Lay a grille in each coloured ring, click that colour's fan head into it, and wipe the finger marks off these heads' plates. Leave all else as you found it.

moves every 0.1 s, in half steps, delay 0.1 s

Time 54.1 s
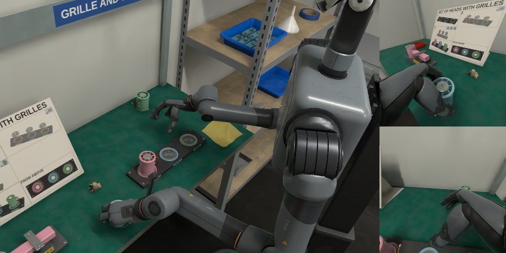C542 R496735519455582465439500579082t517497623i528596625m506596624r487540566e622700501 L467750426484584551596500530071t517497624i528409625m506409625r487460567e578702367

L500500500t500496500
Lt500495500i500504500m500505500
Lt500496500i500504500m500505500
Li500504500m500505500
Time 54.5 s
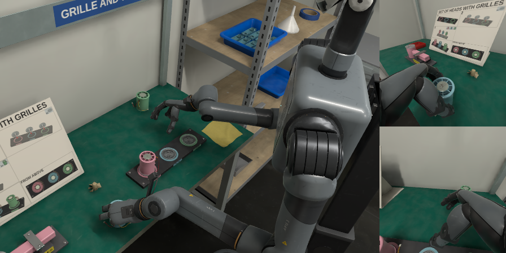C542 R496735519455582465439500579082t517497623i528596625m506596624r487540566e622700501 L467750425484584551595500530060t517491624i527415625m506415625r487460567e578702367

Lt500496500i500504500m500499500
Li500504500m500498500
Lt500496500i500504500
Lt500496500i500505500
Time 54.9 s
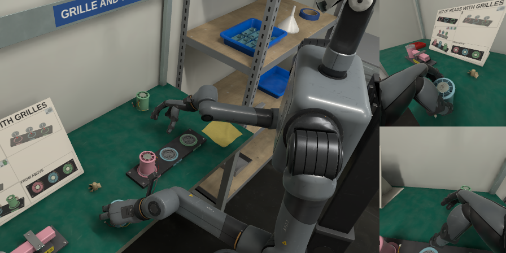C542 R496735519455582465439500579082t517497623i528596625m506596624r487540566e622700501 L467750425484584551595500530053t517487624i527419625m506415625r487460567e578702367

Li500499500
Lt500494499i500503499m500504499
Lt501481497i499510499m500510498r500500497
Lt502469492i499518497m500516496
